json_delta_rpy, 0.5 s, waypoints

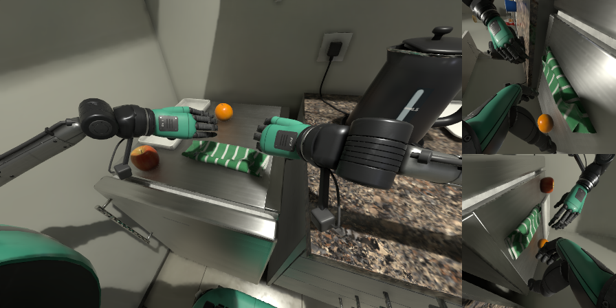R 491 25 945, 77 -5 -64, 6 100 0, 44, tips 15 17 125, 21 76 125, 4 76 125, -13 77 122, -27 79 109. L 492 266 944, 75 16 -64, -21 98 -1, 96, tips 15 12 123, 21 -105 124, 4 -106 125, -13 -107 122, -28 -103 103. Base. Camera 182 29 1211, 66 27 -70, 31 -95 -7

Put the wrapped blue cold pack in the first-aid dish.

{"right": {"position": {"x": -7.0, "y": -63.7, "z": 30.1}, "rotation": {"roll": 1.2, "pitch": 13.6, "yaw": -2.7}, "thumb": {"thumb_x": 0.1, "thumb_y": 0.1, "thumb_z": 0.0}, "index": {"index_x": 0.2, "index_y": -0.1, "index_z": -0.3}, "middle": {"middle_x": -0.5, "middle_y": 0.0, "middle_z": 0.2}, "ring": {"ring_x": -0.2, "ring_y": 0.1, "ring_z": 0.2}, "little": {"little_x": 0.1, "little_y": 0.0, "little_z": 0.0}}, "left": {"position": {"x": 14.9, "y": -28.2, "z": 6.9}, "rotation": {"roll": -4.0, "pitch": 12.4, "yaw": 26.1}, "thumb": {"thumb_x": 0.1, "thumb_y": -0.6, "thumb_z": -0.1}, "index": {"index_x": -0.1, "index_y": -0.2, "index_z": 0.1}, "middle": {"middle_x": -0.1, "middle_y": -0.2, "middle_z": 0.0}, "ring": {"ring_x": 0.0, "ring_y": -0.2, "ring_z": 0.0}, "little": {"little_x": -0.3, "little_y": -2.0, "little_z": -0.5}}, "base": {"forward": 0.5, "left": -0.1, "turn_left": 0.0}}
